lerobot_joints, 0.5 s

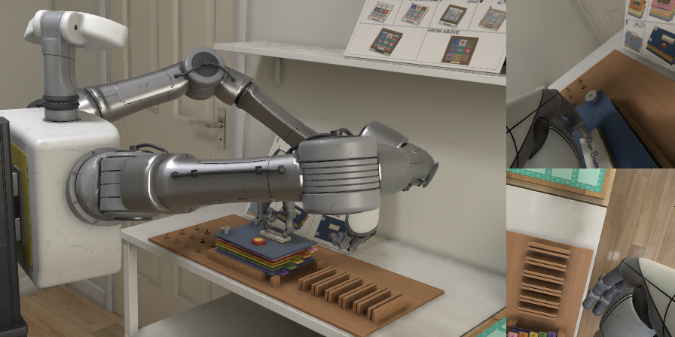R joints 81 90 -83 107 -57 61 -53, 545 -251 246, 20 88 -44, -9 -43 -90, 40, tips 14 23 134, 25 78 136, 7 79 135, -11 79 131. L joints 109 23 -125 69 -65 87 -27, 624 98 99, 0 0 -100, 19 -98 0, 33, tips 13 -16 128, 16 -84 128, 7 -47 79, -11 -44 70. Torso joints 672. Base. Camera -328 -1236 697, 53 81 -26, 84 -54 3
{"right_j1.pos": 81.0, "right_j2.pos": 90.3, "right_j3.pos": -83.3, "right_j4.pos": 107.0, "right_j5.pos": -57.2, "right_j6.pos": 61.2, "right_j7.pos": -52.6, "right_grip.pos": 38, "right_thumb_x.pos": 14.0, "right_thumb_y.pos": 22.7, "right_thumb_z.pos": 134.1, "right_index_x.pos": 24.6, "right_index_y.pos": 78.3, "right_index_z.pos": 135.5, "right_middle_x.pos": 6.6, "right_middle_y.pos": 79.0, "right_middle_z.pos": 135.1, "right_ring_x.pos": -11.1, "right_ring_y.pos": 79.1, "right_ring_z.pos": 131.5, "left_j1.pos": 108.9, "left_j2.pos": 22.7, "left_j3.pos": -125.2, "left_j4.pos": 69.0, "left_j5.pos": -65.3, "left_j6.pos": 87.3, "left_j7.pos": -27.4, "left_grip.pos": 32, "left_thumb_x.pos": 13.5, "left_thumb_y.pos": -16.1, "left_thumb_z.pos": 127.8, "left_index_x.pos": 16.2, "left_index_y.pos": -84.0, "left_index_z.pos": 128.2, "left_middle_x.pos": 6.8, "left_middle_y.pos": -46.8, "left_middle_z.pos": 79.0, "left_ring_x.pos": -10.8, "left_ring_y.pos": -43.6, "left_ring_z.pos": 70.4, "t1.pos": 672.0, "forward.pos": 0.0, "left.pos": 0.0, "turn_left.pos": 0.0}

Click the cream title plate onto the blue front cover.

{"right_j1.pos": 81.0, "right_j2.pos": 89.8, "right_j3.pos": -83.4, "right_j4.pos": 106.4, "right_j5.pos": -57.1, "right_j6.pos": 61.4, "right_j7.pos": -52.7, "right_grip.pos": 39, "right_thumb_x.pos": 13.8, "right_thumb_y.pos": 22.8, "right_thumb_z.pos": 134.1, "right_index_x.pos": 24.6, "right_index_y.pos": 78.3, "right_index_z.pos": 135.5, "right_middle_x.pos": 6.6, "right_middle_y.pos": 79.3, "right_middle_z.pos": 135.5, "right_ring_x.pos": -11.1, "right_ring_y.pos": 79.2, "right_ring_z.pos": 131.5, "left_j1.pos": 106.8, "left_j2.pos": 21.5, "left_j3.pos": -125.5, "left_j4.pos": 67.3, "left_j5.pos": -66.0, "left_j6.pos": 86.3, "left_j7.pos": -27.4, "left_grip.pos": 26, "left_thumb_x.pos": 13.5, "left_thumb_y.pos": -21.1, "left_thumb_z.pos": 126.8, "left_index_x.pos": 16.6, "left_index_y.pos": -80.9, "left_index_z.pos": 126.9, "left_middle_x.pos": 6.9, "left_middle_y.pos": -46.9, "left_middle_z.pos": 73.6, "left_ring_x.pos": -10.8, "left_ring_y.pos": -43.6, "left_ring_z.pos": 65.1, "t1.pos": 671.5, "forward.pos": 0.0, "left.pos": 0.0, "turn_left.pos": 0.0}
